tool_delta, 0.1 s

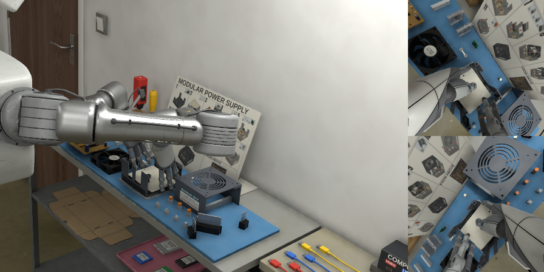R -92 801 1621, -47 45 76, 51 84 -17, 60, tips 26 89 116, 37 158 100, 6 171 104, -25 159 102. L -92 800 1621, 72 44 -54, 12 -84 -52, 57, tips 26 -88 116, 37 -156 103, 7 -166 109, -24 -159 102. Base. Camera 922, 4 41 91, 100 -9 0

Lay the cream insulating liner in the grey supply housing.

R500499501501500500499t500499501i500500500m500499501r500501497 L499499499499500500501t500500500i500498497m499497497r499498497 B500500500
